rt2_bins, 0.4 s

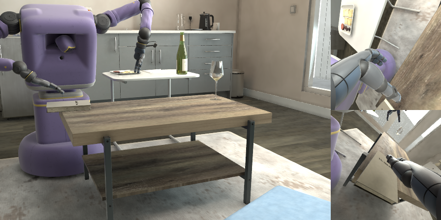R 423 -104 546, 3 15 -99, 21 97 15, 19, tips 52 88 63, 26 123 92, 7 123 92. L 355 428 678, 44 -39 -81, 86 -10 51, 83, tips 17 11 104, 26 -92 107, 7 -92 107. Camera 2321 -198 874, -90 37 -22, 38 93 0

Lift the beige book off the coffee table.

0 128 128 133 128 128 128 173 128 128 128 128 130 125 128 130 125 128 128 128 128 128 128 0 128 128 128 128 128 128 128 128 128
